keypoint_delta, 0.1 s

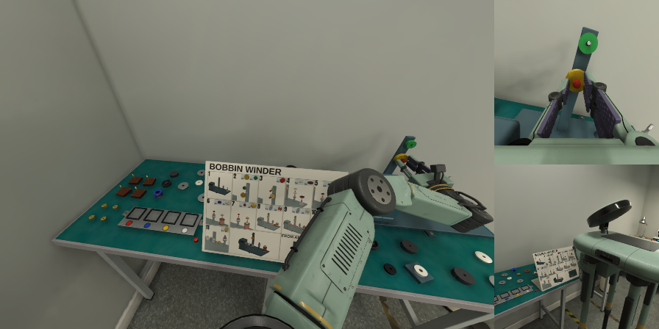R 618 370 524, 14 -1 99, 96 -26 -14, 24. Base. Camera 555, 0 58 81, 100 0 0

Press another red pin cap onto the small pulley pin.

R500500500496501500504499499 B500500500
